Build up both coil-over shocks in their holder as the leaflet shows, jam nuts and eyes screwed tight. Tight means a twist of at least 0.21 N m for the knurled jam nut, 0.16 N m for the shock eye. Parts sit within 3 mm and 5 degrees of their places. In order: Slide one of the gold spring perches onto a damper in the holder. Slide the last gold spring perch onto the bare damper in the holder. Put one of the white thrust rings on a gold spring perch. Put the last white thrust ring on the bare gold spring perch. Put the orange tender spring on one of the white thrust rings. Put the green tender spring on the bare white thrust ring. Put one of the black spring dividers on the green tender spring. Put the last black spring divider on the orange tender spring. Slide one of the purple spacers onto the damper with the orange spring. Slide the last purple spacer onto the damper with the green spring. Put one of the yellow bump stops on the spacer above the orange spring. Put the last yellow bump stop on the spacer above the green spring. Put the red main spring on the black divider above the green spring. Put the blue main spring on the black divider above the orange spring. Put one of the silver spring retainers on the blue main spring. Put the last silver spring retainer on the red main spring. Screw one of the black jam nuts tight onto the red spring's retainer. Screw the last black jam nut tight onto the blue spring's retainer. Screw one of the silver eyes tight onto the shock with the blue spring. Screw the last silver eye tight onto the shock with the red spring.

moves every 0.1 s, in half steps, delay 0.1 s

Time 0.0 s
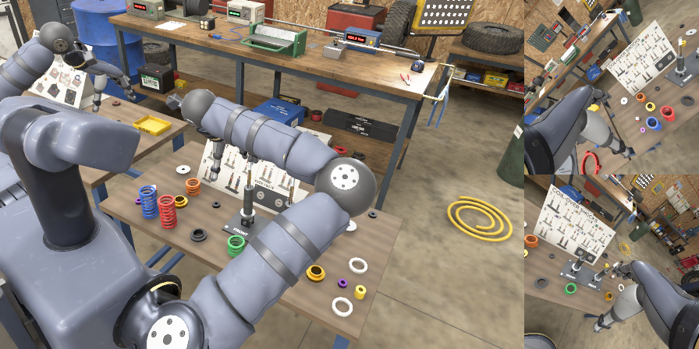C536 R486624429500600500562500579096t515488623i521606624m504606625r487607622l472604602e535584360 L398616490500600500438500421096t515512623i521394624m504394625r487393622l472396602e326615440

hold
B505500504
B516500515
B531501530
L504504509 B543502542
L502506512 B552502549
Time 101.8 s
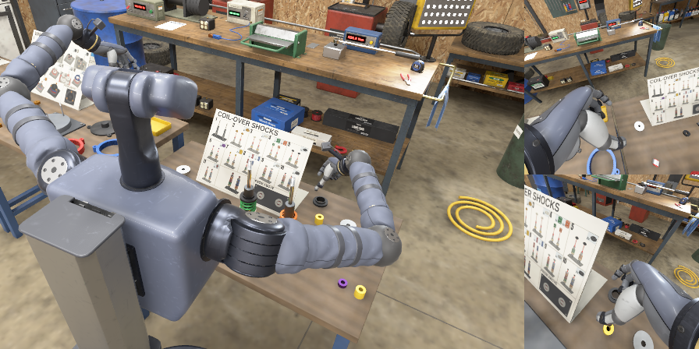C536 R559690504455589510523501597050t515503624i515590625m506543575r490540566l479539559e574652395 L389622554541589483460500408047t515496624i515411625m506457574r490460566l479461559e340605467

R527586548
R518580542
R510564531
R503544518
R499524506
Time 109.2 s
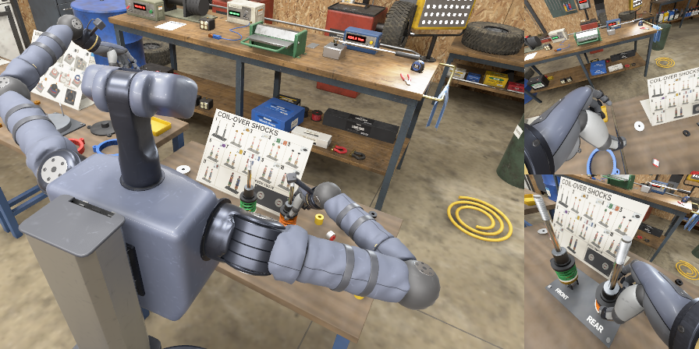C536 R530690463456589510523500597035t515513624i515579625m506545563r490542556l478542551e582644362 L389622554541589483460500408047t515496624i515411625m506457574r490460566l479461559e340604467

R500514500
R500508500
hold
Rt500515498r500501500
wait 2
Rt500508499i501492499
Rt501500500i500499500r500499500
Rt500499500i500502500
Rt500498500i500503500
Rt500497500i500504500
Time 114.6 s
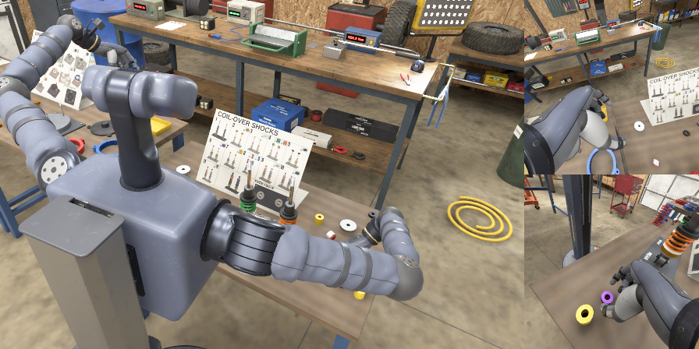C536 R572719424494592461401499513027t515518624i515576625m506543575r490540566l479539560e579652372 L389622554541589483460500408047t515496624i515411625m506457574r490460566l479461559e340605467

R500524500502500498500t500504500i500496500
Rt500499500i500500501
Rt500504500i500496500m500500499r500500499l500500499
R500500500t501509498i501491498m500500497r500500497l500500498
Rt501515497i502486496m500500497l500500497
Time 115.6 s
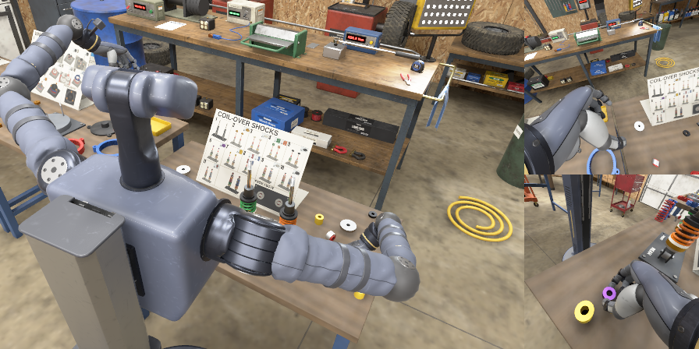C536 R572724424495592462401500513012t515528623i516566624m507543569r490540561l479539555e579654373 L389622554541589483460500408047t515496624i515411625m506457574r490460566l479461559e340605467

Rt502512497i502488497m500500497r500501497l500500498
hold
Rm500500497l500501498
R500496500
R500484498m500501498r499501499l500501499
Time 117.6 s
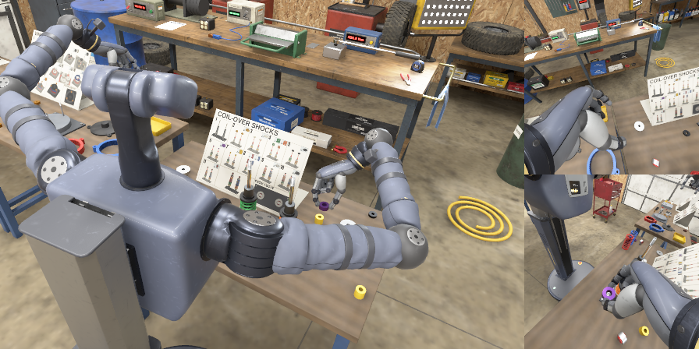C536 R548659445489592463404500528012t516528624i516565625m507545563r490543556l478542550e581637387 L389622554541589483460500408047t515496624i515411625m506457574r490460566l479461559e340604467

R440442560500508500500e483476566
R440458560e478482569
R443478559500504500500e476492559
R455496547e479498544
R474510527
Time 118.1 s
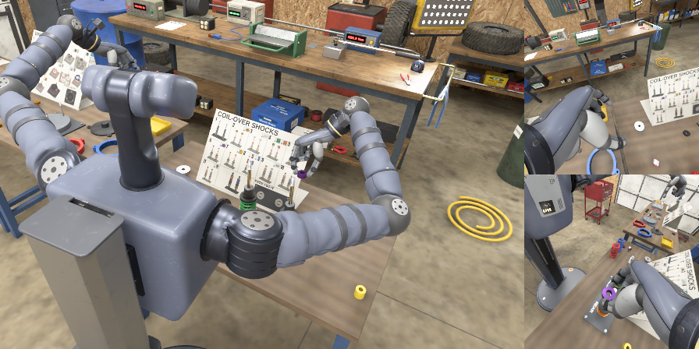C536 R533647460488592463406501533012t516528624i516565625m507545563r490543556l478542550e576633402 L389622554541589483460500408047t515496624i515411625m506457574r490460566l479461559e340605467

R490512512
hold
R500502500
hold
hold
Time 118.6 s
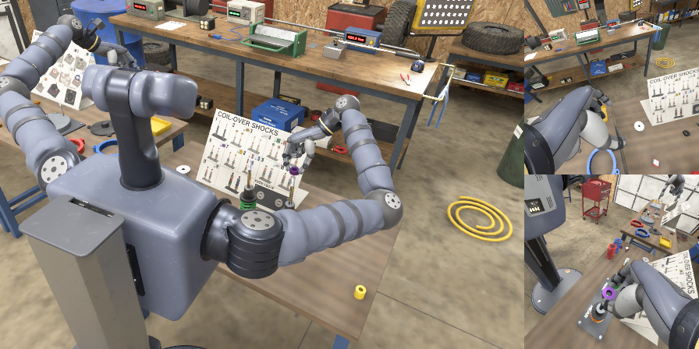C536 R530649464487592463406501534012t516528624i516565625m507545563r490543556l478542550e574634405 L389622554541589483460500408047t515496624i515411625m506457574r490460566l479461559e340604467

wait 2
R502506498
R501514496500500502500
R502516498
R500514500
R500520500
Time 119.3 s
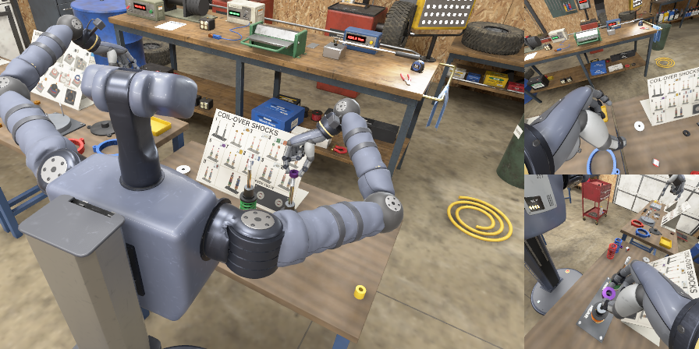C536 R530652464487592463406500533012t516528624i516565625m507545563r490543556l478542550e575635404 L389622554541589483460500408047t515496624i515411625m506457574r490460566l479461559e340604467

R500528500
R500544500
R500562498
R500574498
R500574500e501526484
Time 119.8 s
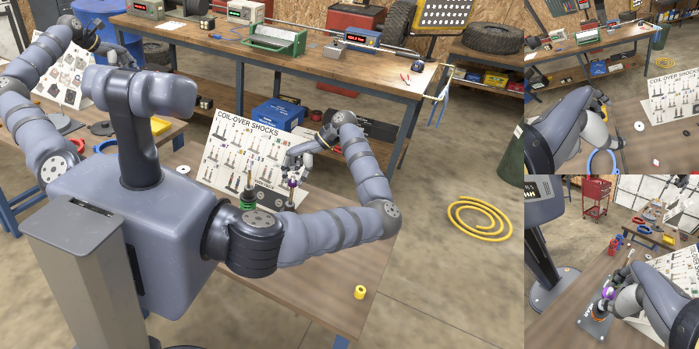C536 R530662464487592463406500534012t516528624i516565625m507545563r490543556l478542550e575640402 L389622554541589483460500408047t515496624i515411625m506457574r490460566l479461559e340604467

R500564500
R500550500
R500534500
R500520500
R500508500
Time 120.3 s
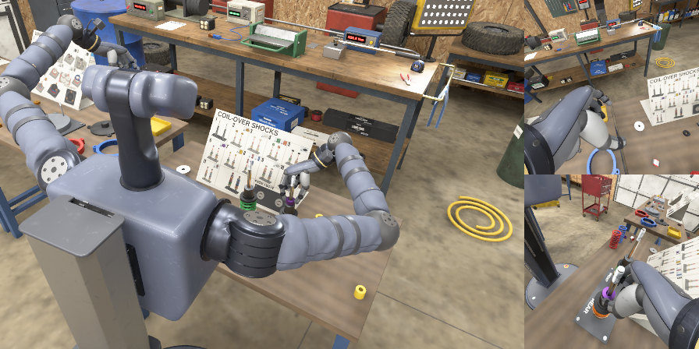C536 R530678464487592463406500533012t516528624i516565625m507545563r490543556l478542550e574646400 L389622554541589483460500408047t515496624i515411625m506457574r490460566l479461559e340605467

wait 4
Rt500506499i500494499
Rt499500500i500499500
Rt500499500i500501500
Rt500497500i500503500
Rt500497500i500504500
Rt500494500i500506500m500499503r500499502l500499501
Rt500494500i500505500m500499507r500497504l501498505
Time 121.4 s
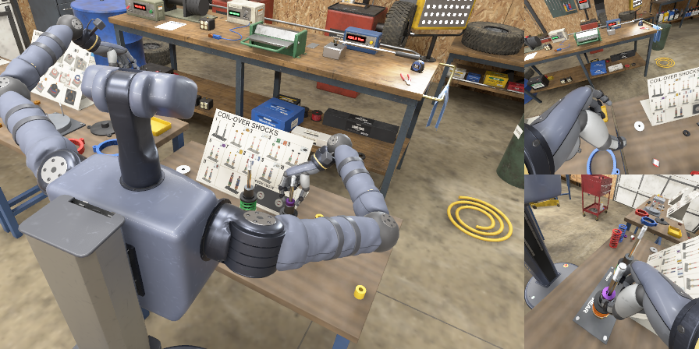C536 R530679464487592463406500534017t515525624i516569625m507545563r490543556l478542550e574647400 L389622554541589483460500408047t515496624i515411625m506457574r490460566l479461559e340605467

Rm500498507r500499505l500499504
Ri500502500m500500506r500499503l501498504
Rm500500504r500500502l501499504
Rm500500503r500500502l501499504
Rr500500502
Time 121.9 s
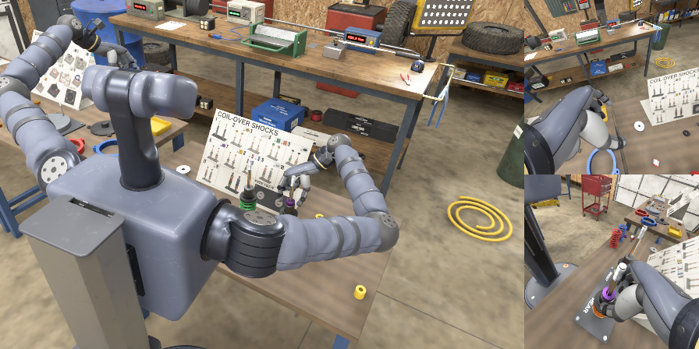C536 R530679464487592463406500534025t515519624i516574625m507544572r490541561l479539556e574647400 L389622554541589483460500408047t515496624i515411625m506457574r490460566l479461559e340605467

Rr500500502
Rm500500501r500500502l500500501
Rr500500502
R503498504500502500500t500498500i500502500 L501504496t500491500i500509500
R506492511500504500500r500499501 L502512489t500488500i500512500
R519484517500508500500 L502528479t500489500i500511500
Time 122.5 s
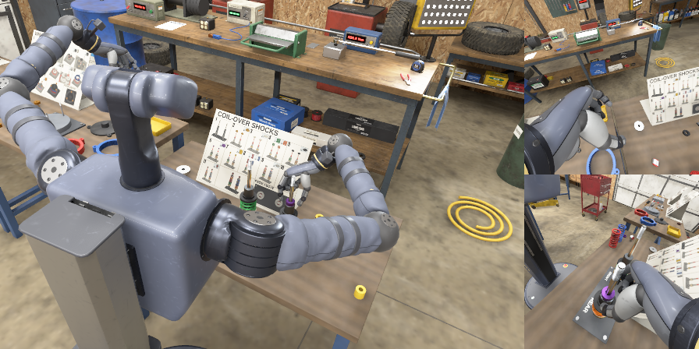C536 R530679464486592463406500535027t515518624i516576625m507543574r490541565l479539560e574647400 L389623553541589483460500408040t515491624i515416625m506457574r490460566l479461559e340605467

R538476518500514500500 L504550467t500497500i500503500
R559468510500522500500 L505568459500502500500t500493499i500507499m500500498r500500498l500500498e461534462
R576464495500530500500 L504582455500506500500t500498500i500501500m500499500r499500500l500500501
R588464480502536500500 L506590454500508500500t500498500i500504500r499500500l500500501
R592468469502542500500 L506594456500508502500t500501500i500498500m500500501r500500501
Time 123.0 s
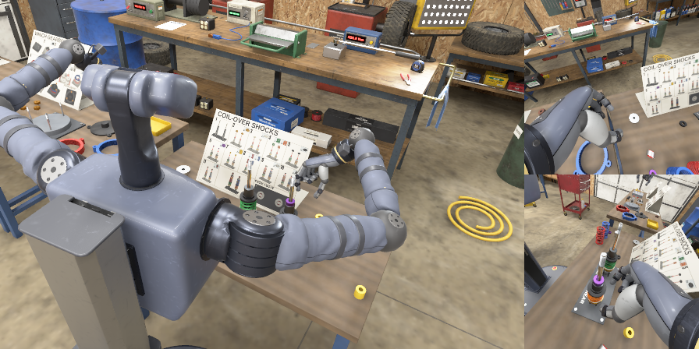C536 R545671466479592467415500553028t515517624i516576625m507543574r490540566l479539560e576643397 L390641543541590482458500409026t515482624i515425625m506456573r490460565l479461559e331613459

R591468463500546500500e528472418 L506594456500508502500
R590468458498548500500 L504594457500510502500
R588468456500552498500 L504594457500512502500
R588468456500554500500 L506594456500512502500
R588466456500552500500 L506594456500510502500
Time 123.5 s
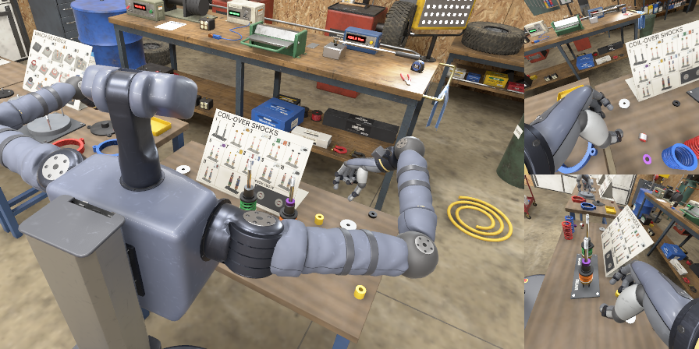C536 R570662456467592480448500586028t515517624i516576625m507543574r490540566l479539560e583636374 L392667531537591478449500414027t515482624i515424625m506457574r490460566l478461560e325623451

R585468454500552500500 L506592456502510502500
R585468454500554500500 L506592454502510502500
R585464454500552500500 L506592452500510502500
R584462457500550498500 L505592450500510502500
R584462459500548498500 L506592452500508502500
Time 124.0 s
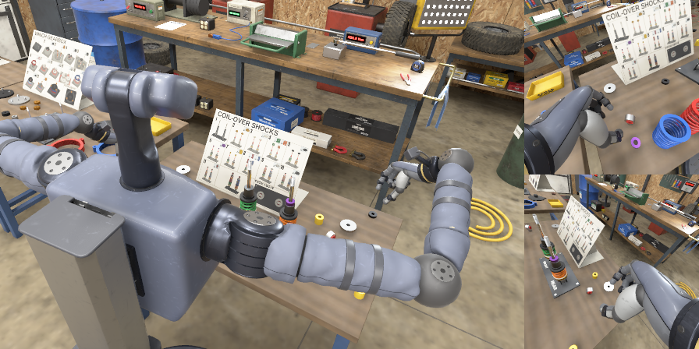C536 R593652444461592499496499600028t515517624i516576625m507543574r490540566l479539560e583630353 L393693518533591476441500419027t515482624i515424625m506457574r490460566l478461560e323627446

R582458461500544500500 L506586456502508502500
R581458463500538500500 L505578462
R574460469500532500500 L503562471500502500500
R561462477500524500500 L501542484
R544470486500516498500 L499522494
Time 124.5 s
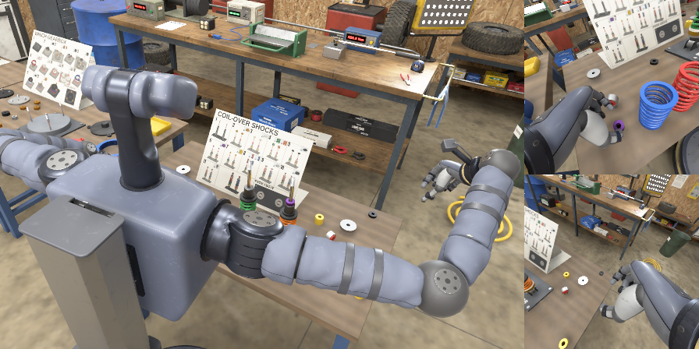C536 R615641435463592514533499594028t515517624i516576625m507543574r490540566l479539560e581626346 L395714508531592475437500422027t515482624i515424625m506457574r490460566l478461560e324628448

R529480493500510498500
R515490495 L500502500
R506494499500502500500
R500498500
L500498502
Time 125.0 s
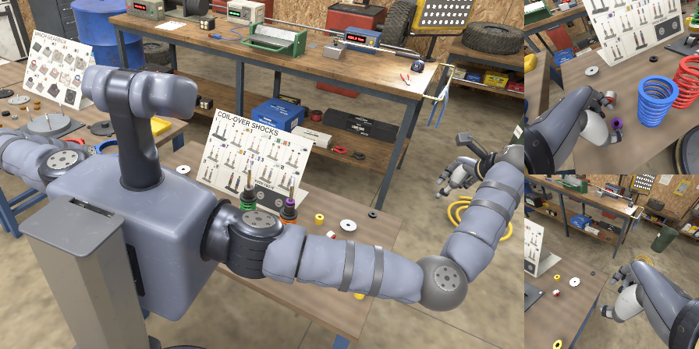C536 R621637433464592516540499592028t515517624i516576625m507543574r490540566l479539560e582626349 L394716507531592475437500422027t515482624i515424625m506457574r490460566l478461560e324628449

hold
hold
hold
L500510500
L500520500500502502500
L500526500
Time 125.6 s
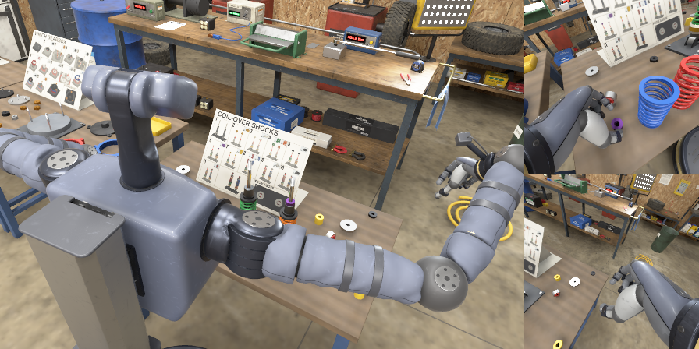C536 R621637433464592516540499592028t515517624i516576625m507543574r490540566l479539560e582626349 L394716508531592475437500422027t515482624i515424625m506457574r490460566l478461560e325628450

L500530500t500496500i500503500
L500528500502502500500i500504500
R500500500 L500522500t500496500i500504500
L500512498t500497500i500504500
L500504498i500502500
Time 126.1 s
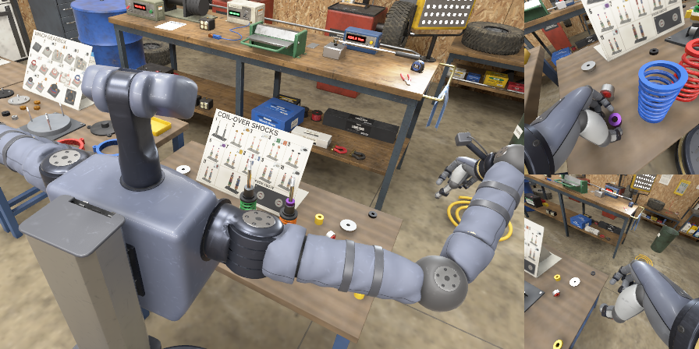C536 R621637433465592516540499592028t515517624i516576625m507543574r490540566l479539560e582626349 L395723508530592475436500423021t515479624i515427625m506457574r490460566l478461560e327628454

Lt501493499i501506499m500500498r500500498l500500498
Lt501491499i501508499m500500497r500500497l501500497
Lt501489498i501511498m500500497r500500497
Lt501490498i501510498m500500497r500500497l501499497
L500500500m500500497r500500497
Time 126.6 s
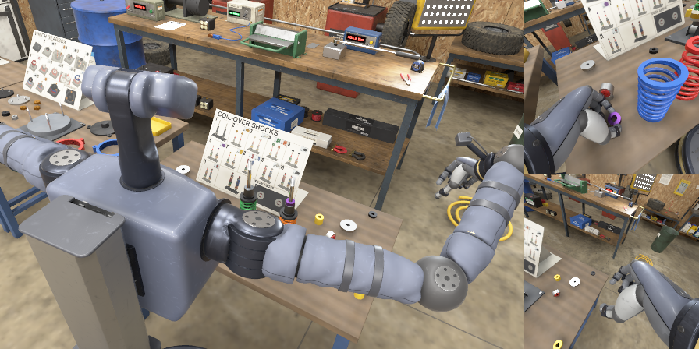C536 R621637433464592516540499592028t515517624i516576625m507543574r490540566l479539560e582626349 L395724507530592475436500423012t516472624i516434625m506457571r490460563l479461557e328628455

Lt500488497i501511497m500500497r500500497l500500498
Lm500500497r500500497l500500498
Li501511497m500500497l500500498
Lt501488497m500500497r500499497l500499498
hold
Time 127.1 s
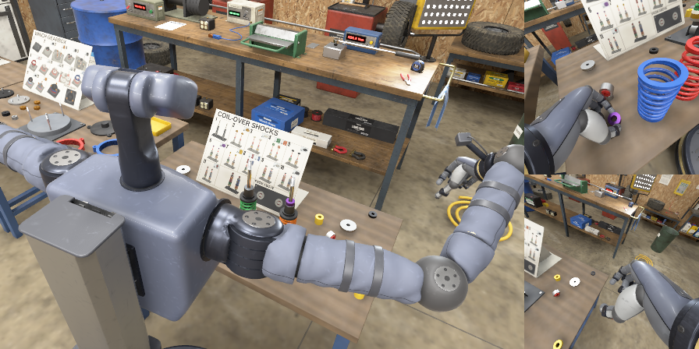C536 R621637433464592516540499592028t515517624i516576625m507543574r490540566l479539560e582626349 L395724507530592475436500423011t515472624i516434625m506457566r490460559l479460553e328628455

L500498500m500499498l500499498
L500488500
L500474500i501512497r500499499l500499499
L502448500
L504424499
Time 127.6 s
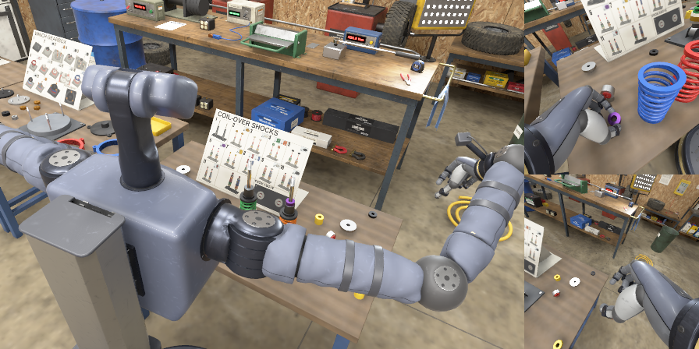C536 R621637433464592516540499592028t515517624i516576625m507543574r490540566l479539560e582626349 L395720507530592475436500423011t515471624i515434625m506456563r490459556l478458551e325628451

L508408499m500499499r499498499
L516400497
L530398497e490494477
L544404496
L560414493
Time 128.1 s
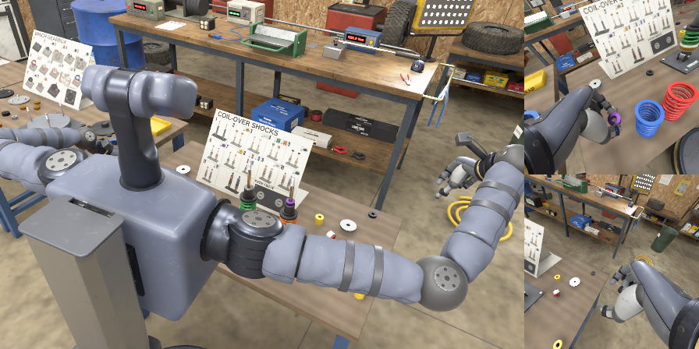C536 R621637433464592516540499592028t515517624i516576625m507543574r490540566l479539560e582625349 L398696507530592476436500423012t515471624i515435625m506455562r490457556l478458551e321627442

L571424489498502498500
L583434487
L591446486500502500500e525490550
L596454483e529490558
L598458480e538488564
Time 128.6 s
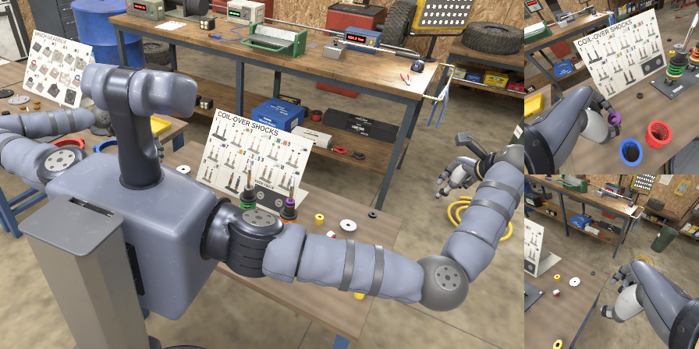C536 R621637433465592516540499592028t515517624i516576625m507543574r490540566l479539560e582625349 L419676504529592475435500424012t515471624i515435625m506455562r490457556l478458551e325625450

L600462478e545482567
L600466478500502498500
L598468478
L597468476
L599464472
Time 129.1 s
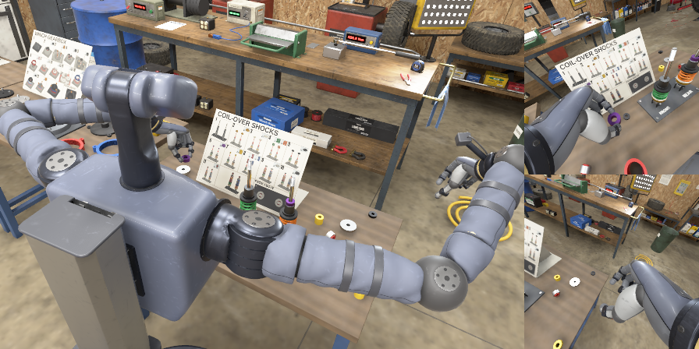C536 R621637433465592516540499592028t515517624i516576625m507543574r490540566l479539560e582626349 L446666498529592474434500425012t515471624i515435625m506455562r490457556l478458551e339620469

L598464470
L596462471500502500500e584460552
L594460469
L592458469
L592462467
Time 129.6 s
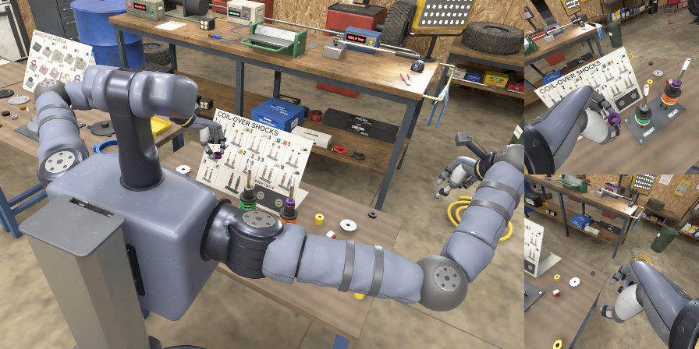C536 R621637433465592516540499592028t515517624i516576625m507543574r490540566l479539560e582626349 L473656490529592474433500425012t515471624i515435625m506455562r490457556l478458551e362611484

L584470469
L574480472e578474515
L554492482t500488497
L533500490
L513502496
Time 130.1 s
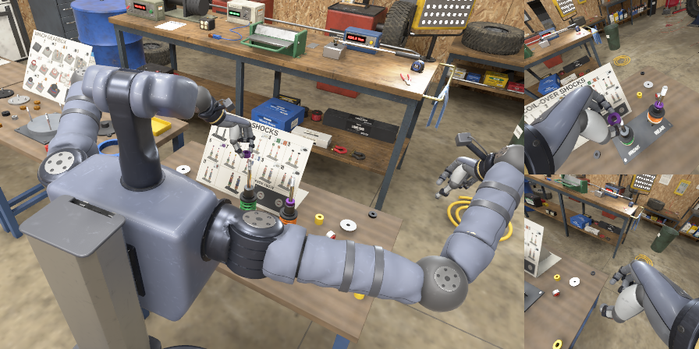C536 R621637433464592516540499592028t515517624i516576625m507543574r490540566l479539560e582626349 L495649482529592474433500425012t515471624i515435625m506455562r490457556l478458551e384604490

hold
L498498500
hold
hold
hold
L500508500
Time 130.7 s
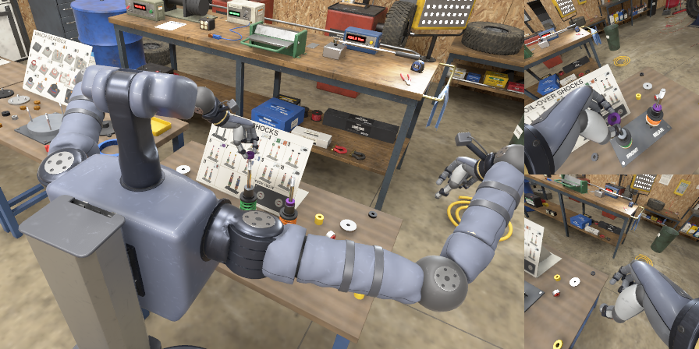C536 R621637433464592516540499592028t515517624i516576625m507543574r490540566l479539560e582626349 L497649482529592474433500425012t514471624i515434625m506455562r490457556l478458551e386604490

L500514500500500498500
L500516500
L500516500
L500520500
L500526500
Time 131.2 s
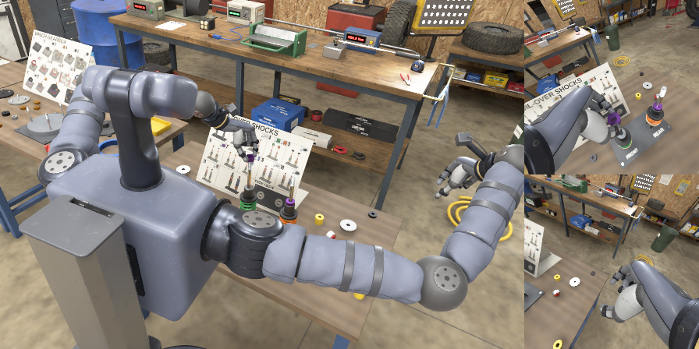C536 R621637433464592516540499592028t515517624i516576625m507543574r490540566l479539560e582626349 L497652482530592474433500425012t514471624i515434625m506455562r490457556l478458551e386606491

L500544500
L498562500e503528506
L498574500e505536507
L500576500e505542507
L500566498e505538505
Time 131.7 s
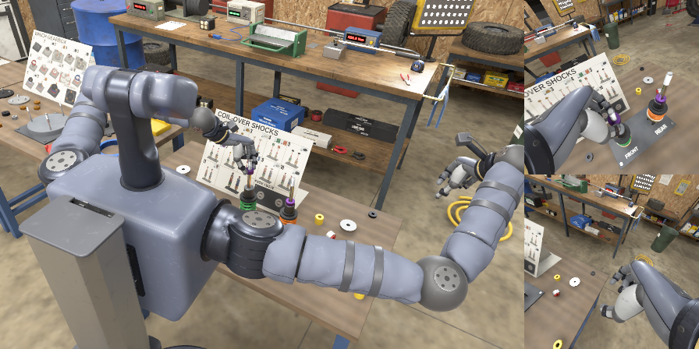C536 R621637433464592516540499592028t515517624i516576625m507543574r490540566l479539560e582625349 L497666482530592474433500425012t514471624i515434625m506455562r490457556l478458551e387613492

L500552500
L500532500500500500500
L498520500
hold
hold
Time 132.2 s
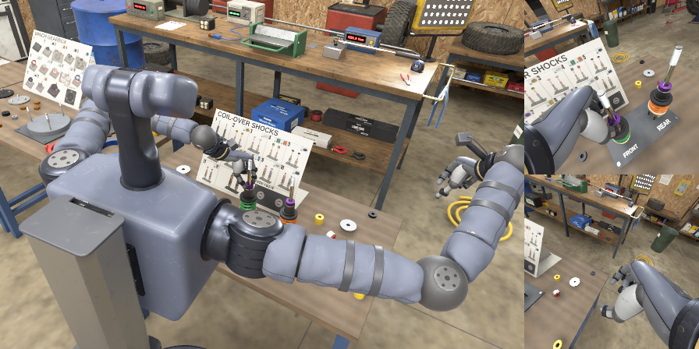C536 R621637433464592516540499592028t515517624i516576625m507543574r490540566l479539560e582625349 L497679482530592474433500426012t514471624i515434625m506455562r490457556l478458551e388621493

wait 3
Lt500494499i501506499
Lt500501500i500501500
L500502500t500501500i500499500
Lt500503500i500497500
Lt500503500i500496500
Lt500506500i500494500m500501503r500501502l500501501
Lt501506500m500501506r501504503l501503503
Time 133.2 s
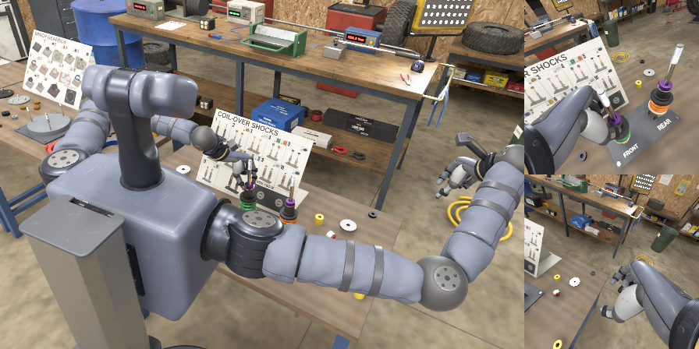C536 R621637433464592516540499592028t515517624i516576625m507543574r490540566l479539560e582625349 L497679482530592474433500425017t514475624i515431625m506455562r490457556l478458551e388621493

Li500497500r500501505l500501504
Li500498500m500500506r500501504l500501503
Lm500500505r500499505l500499504
Lm500501505l501501504
Lr500500503
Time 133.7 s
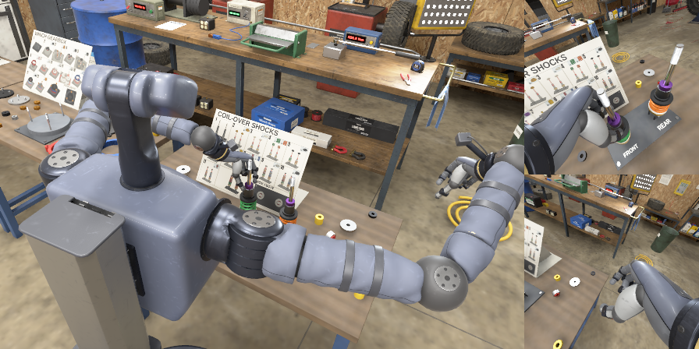C536 R621637433464592516540499592028t515517624i516576625m507543574r490540566l479539560e582625349 L497679482530592474433500426025t515480624i515426625m506456571r490459562l478460556e388621493

Lr500500502l501501502
hold
Lr500501501
R496504499 L496494503t500503500i500498500
R491512496 L493486507
R482524491500496500500 L486470515
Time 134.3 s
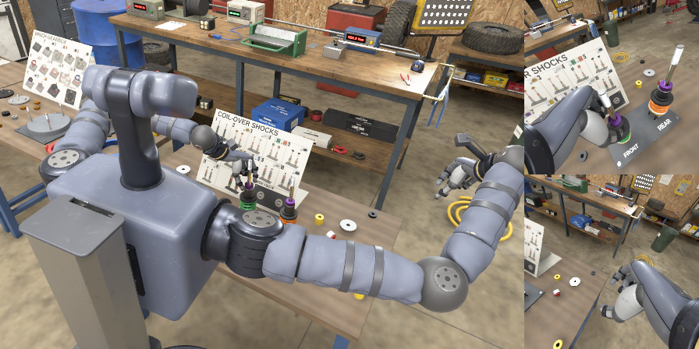C536 R620638433464592516540499592028t515517624i516576625m507543574r490540566l479539560e582625347 L496678483530592474433500425027t515483624i515424625m506457574r490460566l479461559e387620493

R473540485500492500500 L480454522
R466558482500486500500 L475438531500504500500
R462574480500480500500 L473426541500508500500e465454486
R460586481500476500500 L474418549500510500500
R460590481500472500500 L479414553500510500500
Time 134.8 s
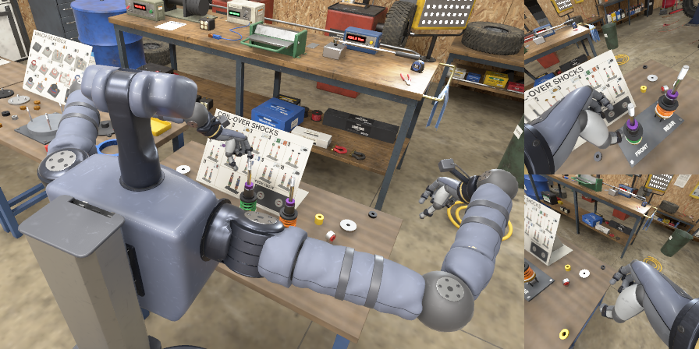C536 R611656428463592510525500597028t515517624i516576625m507543574r490540566l479539560e578622336 L490660492528592473430500429028t515483624i515423625m506457574r490460566l479461559e378610490

R460590483500468500500 L483412554500512500500
R460592483500466500500 L483412554500512500500
R460592481498464498500 L481412552500512500500
R458590479498464498500 L481414550500512500500
R456588479500466500500 L480418546500510500500e508478497
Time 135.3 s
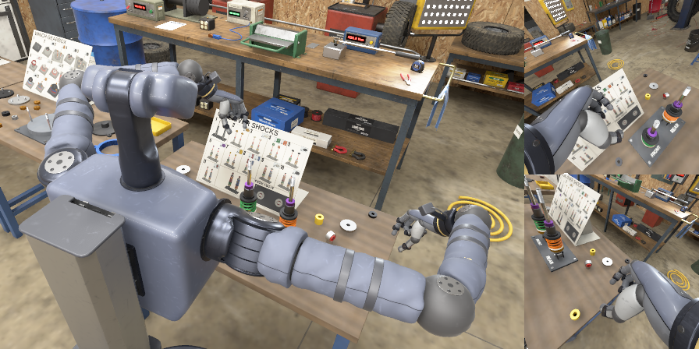C536 R601679423462593498496500600028t515517624i516576625m507543574r490540566l479539560e578623336 L485638506526592470423501436028t515483624i515423625m506457574r490460566l479461559e375606489

R454588480500466500500 L481428542500508500500
R453586478500468500500 L486444533
R453584478500474500500 L491464520500502500500
R460576479500480500500 L496480511
R467566484500484500500 L497492505
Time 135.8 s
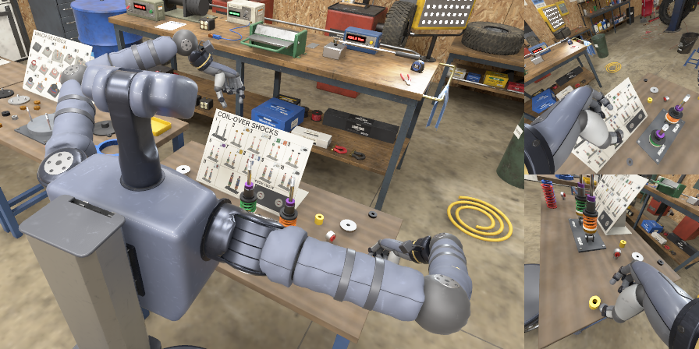C536 R588703417464593488468500595028t515517624i516576625m507543574r490540566l479539560e579627339 L481623514524592468420501440028t515483624i515423625m506457574r490460566l479461559e378602488

R476552488500490498500
R486534492500496498500 L500500500
R495520497
hold
hold
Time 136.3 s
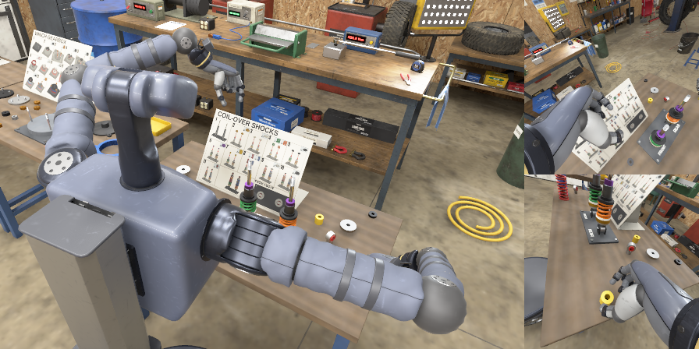C536 R583714414466593485462501592028t515517624i516576625m507543574r490540566l479539560e580630341 L481622515524592468420501440028t515483624i515423625m506457574r490460566l479461559e378602488

hold
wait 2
R498508500
R498518502
R500528502500500502500
R500532500t500504500i500497500
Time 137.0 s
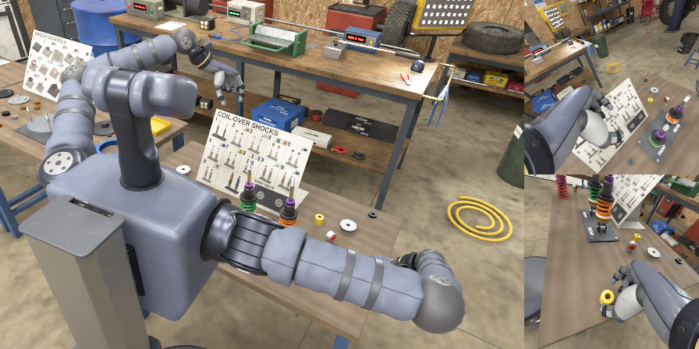C536 R583716415466593486462500592028t515517624i516576625m507543574r490540566l479539560e580631342 L481622515524592468420501440028t515483624i515423625m506457574r490460566l479461559e378602488

R500528500t500505500i500496500
R500520500i500496500
R500512500t500501500i500499500
Rt500505499i500495499m500500499r500500499l500501499
Rt500501500i500499500m499500500r500500501l501500500
